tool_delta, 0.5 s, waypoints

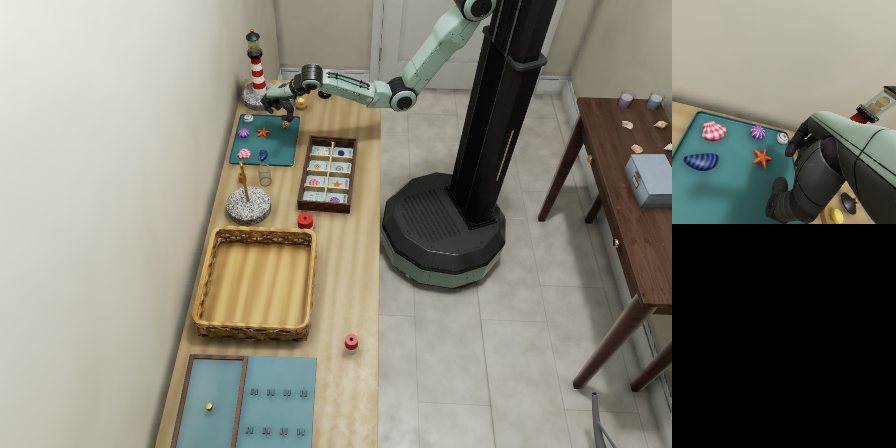R -222 1419 1629, -10 100 1, -84 -9 53, 22, tips 22 27 129, 23 83 130, 8 53 90, -13 49 80. Base. Camera 1522, 0 79 62, 100 0 0

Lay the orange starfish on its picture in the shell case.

R516550552509494522496t501504500i500500500m500500500r500500500 B500500500
